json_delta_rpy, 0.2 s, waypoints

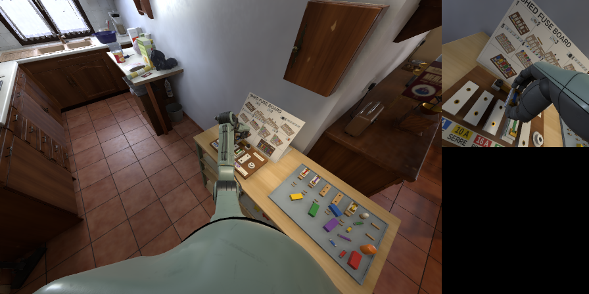R 761 126 930, 0 -1 -100, 85 -53 0, 52, tips 19 21 149, 30 92 150, 8 92 149, -13 52 67. Base. Camera 104 25 1614, 62 21 -76, 32 -95 0

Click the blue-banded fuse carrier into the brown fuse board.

{"arm": {"position": {"x": 13.0, "y": 50.8, "z": 1.3}, "rotation": {"roll": 0.2, "pitch": -0.2, "yaw": 0.1}, "grip": 0.32, "thumb": {"thumb_x": 2.3, "thumb_y": 31.2, "thumb_z": -7.1}, "index": {"index_x": -1.3, "index_y": -16.3, "index_z": -3.0}, "middle": {"middle_x": 0.2, "middle_y": -15.2, "middle_z": -4.0}, "ring": {"ring_x": 0.0, "ring_y": 0.0, "ring_z": -0.1}}}
